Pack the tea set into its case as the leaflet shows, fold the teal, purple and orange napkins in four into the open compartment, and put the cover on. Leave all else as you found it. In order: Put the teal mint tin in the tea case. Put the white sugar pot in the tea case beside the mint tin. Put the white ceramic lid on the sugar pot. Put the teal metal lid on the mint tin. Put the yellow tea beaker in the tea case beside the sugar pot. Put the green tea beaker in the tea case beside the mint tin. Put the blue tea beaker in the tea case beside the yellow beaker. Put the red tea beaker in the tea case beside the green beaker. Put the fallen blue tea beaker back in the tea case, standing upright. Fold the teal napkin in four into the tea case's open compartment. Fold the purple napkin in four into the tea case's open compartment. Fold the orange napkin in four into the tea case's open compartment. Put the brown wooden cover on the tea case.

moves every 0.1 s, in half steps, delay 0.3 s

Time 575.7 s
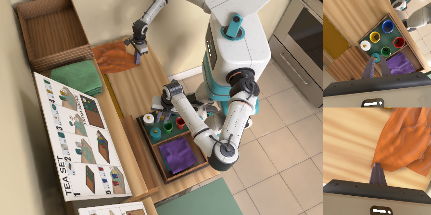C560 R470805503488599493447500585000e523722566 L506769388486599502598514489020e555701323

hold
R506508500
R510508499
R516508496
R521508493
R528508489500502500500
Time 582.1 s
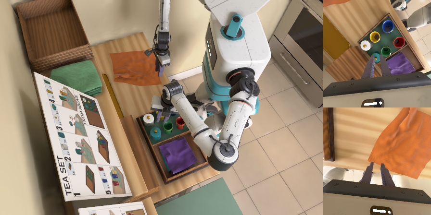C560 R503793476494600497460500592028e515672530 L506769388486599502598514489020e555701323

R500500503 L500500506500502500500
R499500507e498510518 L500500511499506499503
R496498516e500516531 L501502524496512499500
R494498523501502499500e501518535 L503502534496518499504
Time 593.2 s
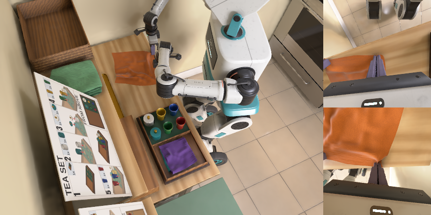C560 R494806523505600500479501598002e535707577 L502805473489599500522502402002e510716402

R494488500501502507500 L501488499499502493500
R493478499501500507500 L499478496499502493500
R490470496501500507500 L499470493497500494500
R490462493501500507500 L500462492499500496500
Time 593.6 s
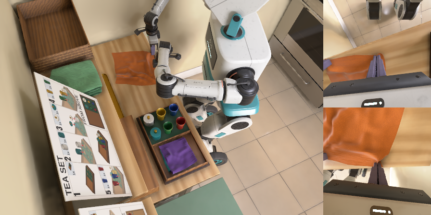C560 R494805523503600499479502598002e535707577 L502805474491600500521502402002e510716402

R489456489500498506500 L499458490499498496500
R489450486500496503500 L499452487499496499500
R487446484500494503500 L497446486499494499500
R486442483500494503500 L499444484500494500500
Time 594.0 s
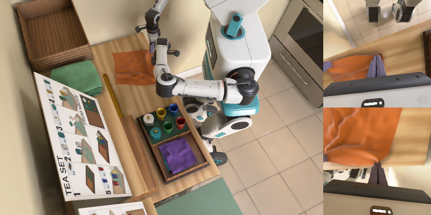C560 R492799521497600499479500598002e537706578 L502799473495600500520501402002e510713400

R487442481500494500500 L499444484499494501500
R489444480500494500500 L500444483499494501500
R490444479500494500500 L502442482499492499500
R492442477500492500500e490474487 L504442482499492499500
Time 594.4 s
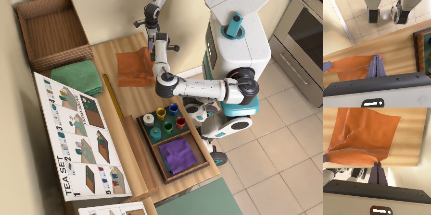C560 R490787518495600499475500597002e537702578 L502787470495600499524500403002e510707397

R492440477500492500500e489470483 L504442479500492500500
R493440476500492500500e487472481 L506442477500494500500
R495442474500492500500 L506440477500492500500
R495444474501494501500 L507442479499492499500
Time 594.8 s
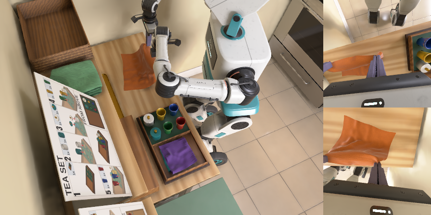C560 R488775513495600498470500596002e534698575 L502774466495600499529500404002e510700393

R496444476500494500500 L507444479499494499500
R499444476500494500500 L510446479499494499500
R500448477500496500500 L510448479
R503450477500496500500 L510450479499496501500
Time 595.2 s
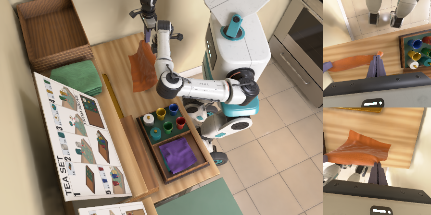C560 R486762508495600498465500594002e532692571 L503761462495600499535501406002e512694387

R504452479e496468482 L509452480500496500500
R506454480501498499500e496470482 L510454482
R506456480500498500500 L511456483499498499500
R504462484500498500500 L509462483
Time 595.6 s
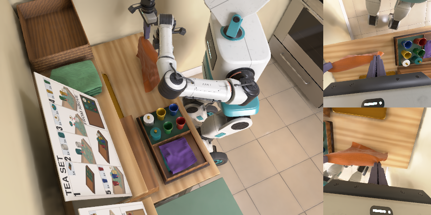C560 R486750503495600497462500592002e530687568 L505750457495600498538501407002e514688384

R504470487500498500500 L507470487500498500500
R503480492 L504480490
R501488496 L503488494
R499494499 L501494499
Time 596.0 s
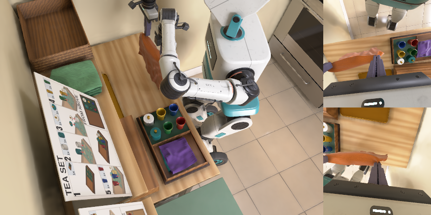C560 R488740498495600497460500592002e529682564 L507740453495600498540500408002e516683380

hold
R500500500
hold
hold
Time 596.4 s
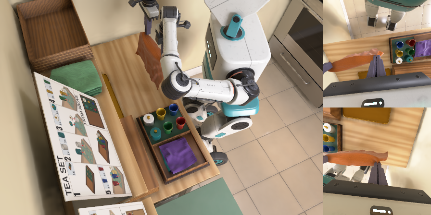C560 R488737497495600497460500591002e529681563 L508737452495600498540501408002e517682379

hold
hold
hold
hold
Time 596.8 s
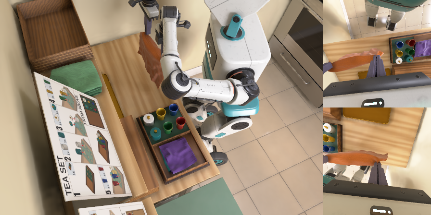C560 R488737497495600497460500591002e529681563 L508737452495600498540500408002e517682379

hold
hold
hold
hold
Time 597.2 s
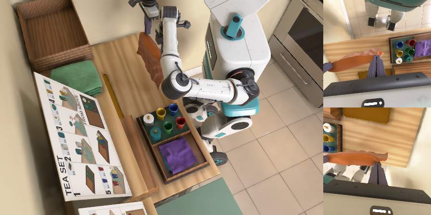C560 R488737497495600497460500591002e529681563 L508737452495600498540500408002e517682379

hold
hold
hold
hold
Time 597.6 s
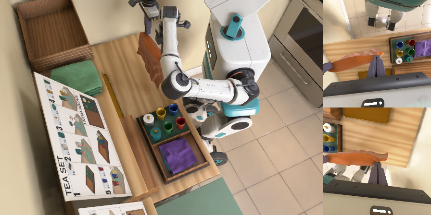C560 R488737497495600497460500591002e529681563 L508737452495600498540500408002e517682379

hold
hold
hold
hold
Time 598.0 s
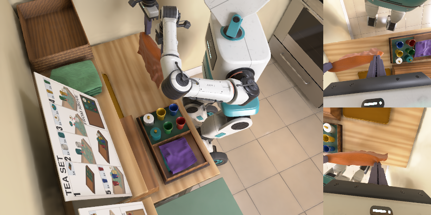C560 R488737497495600497460500591002e529681563 L508737452495600498540500408002e517682379

hold
R501502501
L501500499
R503504500 L504502499
R507508499 L507502499
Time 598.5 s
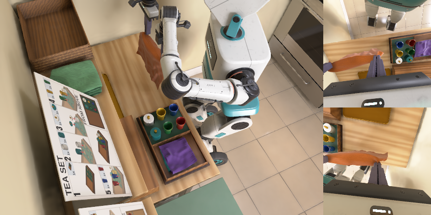C560 R488737497495600497460500591002e529681563 L508737452495600498540500408002e517682379

R511512500 L508502500
R511514500 L510504499499500499500
R511514500501502501500 L513506499
R514516500 L513506499
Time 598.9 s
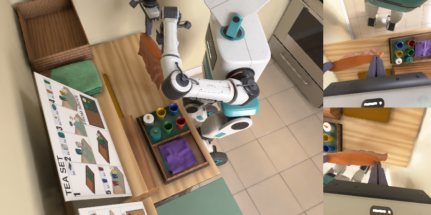C560 R489738497495600497460500591002e529681564 L509737452495600498540500408002e517682379

R516514499 L513504499
R514514500 L511504497
R510512499 L510504499
R508510500501502499500 L507502499
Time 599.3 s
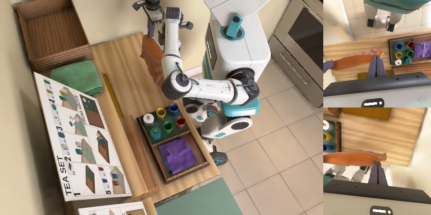C560 R492742497494600498460499592002e529682565 L511739452495600498540500408002e517682379

hold
R503504500500500500500 L503500500500502500500
hold
hold
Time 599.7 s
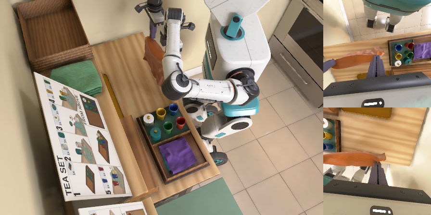C560 R495744497495600499461499592002e530683565 L513739452495600498540500408002e517682379

hold
hold
hold
hold
